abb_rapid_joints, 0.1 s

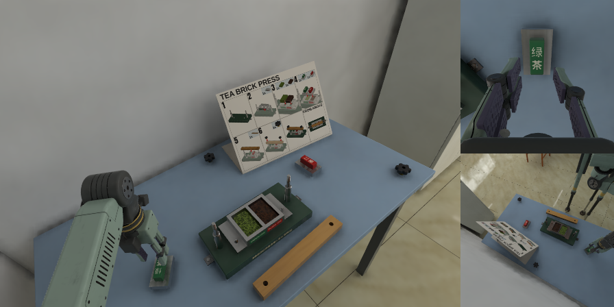R joints -62 99 82 99 80 96 4, 726 106 95, 0 0 -100, 67 74 0, 42. Torso joints 617. Base. Camera 326 114 665, 61 -45 -65, -67 -74 -12
MoveAbsJ [-62.4,99.0,82.4,98.9,79.6,95.9,4.2], vmax, fine, tool0;
g_MoveTo 41.5;
Set_torso [616.8];
Set_base [0.0,0.0,0.0];

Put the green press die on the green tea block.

MoveAbsJ [-62.8,98.7,82.7,99.4,80.0,95.6,4.1], vmax, fine, tool0;
Set_base [-0.1,0.0,0.0];
